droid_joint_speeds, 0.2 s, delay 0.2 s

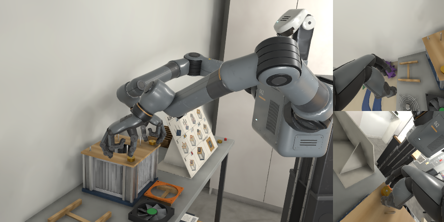R joints 87 56 -88 85 130 -99 -125, 517 -195 201, -1 0 -100, -98 19 1, 36, tips 17 21 123, 26 73 125, 6 73 125, -13 40 67. L joints 119 60 -123 111 70 -43 85, 640 119 283, 0 0 -100, -100 2 0, 44, tips 17 -16 124, 26 -77 125, 6 -77 124, -13 -40 67. Torso joints 747. Base. Camera 618 1023 697, -12 -95 -29, -99 11 6

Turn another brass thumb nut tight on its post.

[0.00, 0.00, 0.00, 0.00, 0.00, 0.00, 0.00, 0.63, 0.000, 0.000, 0.000, 0.000, 0.000, 0.000, 0.000, 0.000, 0.000, 0.000, 0.000, 0.000, 0.00, 0.00, 0.00, 0.00, 0.00, 0.00, 0.00, 0.54, 0.000, 0.000, 0.000, 0.000, 0.000, 0.000, 0.000, 0.000, 0.000, 0.000, 0.000, 0.000, 0.000, 0.000, 0.000, 0.00]
